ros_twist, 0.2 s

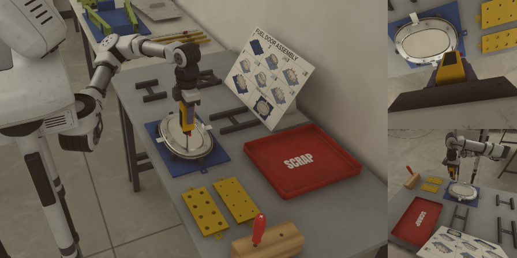R 583 -39 1061, 0 0 -100, -3 -100 0, 42. Base. Camera 191 -951 1788, 33 71 -62, 91 -41 1

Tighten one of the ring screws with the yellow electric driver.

twist: {linear: {x: 0.000, y: 0.000, z: 0.000}, angular: {x: 0.00, y: 0.00, z: 0.00}}
gripper: {position: 0.032}
cmd_vel: {linear: {x: 0.000, y: 0.000}, angular: {z: 0.00}}
